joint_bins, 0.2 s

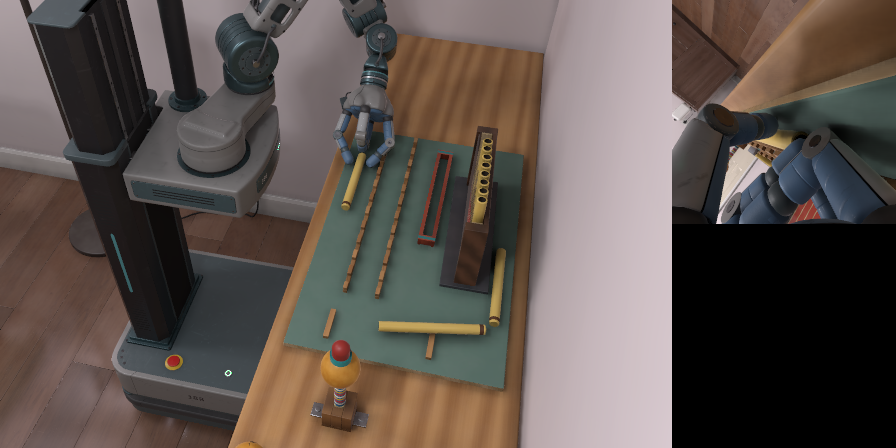R joints -77 42 32 128 58 40 5, 367 66 868, -2 -80 -60, 100 -2 0, 27, tips 0 -20 158, -23 0 94, 0 26 157, 17 0 122. Torso joints 535. Base. Camera 552 -1054 1877, -14 67 -73, 98 21 1

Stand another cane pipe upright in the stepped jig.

128 128 128 128 128 128 128 42 128 131 128 128 128 128 128 127 128 128 128 128 128 128 128 128
